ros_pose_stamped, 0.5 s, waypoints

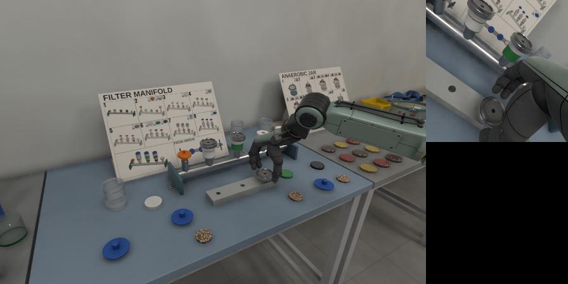R 548 -8 52, 0 0 -100, 90 -44 0, 69, tips 19 12 148, 31 100 150, 8 100 150, -13 49 79. Camera 293 628 473, 53 -73 -43, -81 -58 0
pose: {position: {x: 0.5480, y: -0.0083, z: 0.0523}, orientation: {x: -0.848, y: -0.530, z: 0.001, w: 0.001}}
gripper: {position: 0.0687}
thumb: {thumb_x: 0.0194, thumb_y: 0.0121, thumb_z: 0.1484}
index: {index_x: 0.0311, index_y: 0.0996, index_z: 0.1499}
middle: {middle_x: 0.0082, middle_y: 0.1003, middle_z: 0.1498}
ring: {ring_x: -0.0133, ring_y: 0.0486, ring_z: 0.0794}

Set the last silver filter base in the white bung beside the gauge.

pose: {position: {x: 0.5481, y: -0.0083, z: 0.0422}, orientation: {x: -0.848, y: -0.530, z: 0.000, w: 0.001}}
gripper: {position: 0.0640}
thumb: {thumb_x: 0.0194, thumb_y: 0.0161, thumb_z: 0.1484}
index: {index_x: 0.0311, index_y: 0.0956, index_z: 0.1499}
middle: {middle_x: 0.0082, middle_y: 0.0973, middle_z: 0.1498}
ring: {ring_x: -0.0133, ring_y: 0.0489, ring_z: 0.0786}
